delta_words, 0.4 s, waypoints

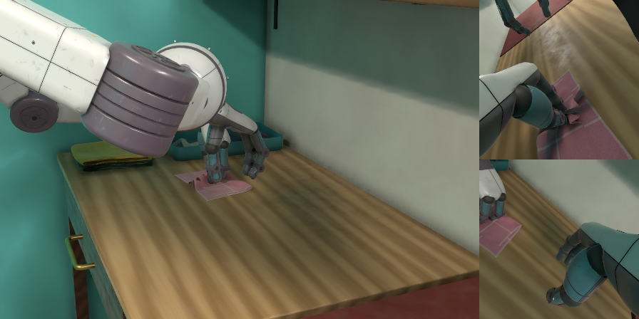R -8 422 1238, 0 100 -1, 84 1 55, 62, tips 21 17 153, 30 99 154, 6 99 154. L -63 521 1494, 1 100 1, -41 -1 91, 0, tips 21 -48 154, 30 -65 155, 6 -62 155. Base. Camera 543, 0 30 95, 100 -1 0

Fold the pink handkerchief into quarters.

R right 0 open 1t500500500i500500500m500501500 L up 16 tipaway 0t505459480i498526487m501514492 B500500500
